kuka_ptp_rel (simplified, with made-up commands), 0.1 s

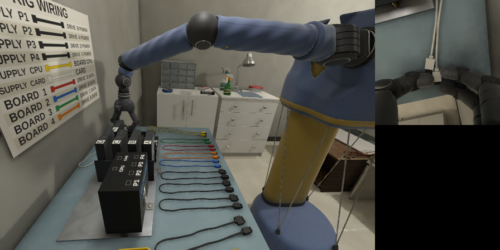R joints 116 82 95 52 68 18 -123, -83 -1162 802, 5 -2 -100, -26 -97 0, 9, tips 0 -17 158, 15 14 160, -15 13 159. Torso joints 684. Base. Camera 788 -901 1231, -91 9 -41, 7 100 7

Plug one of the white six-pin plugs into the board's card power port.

GRIP(0.0)
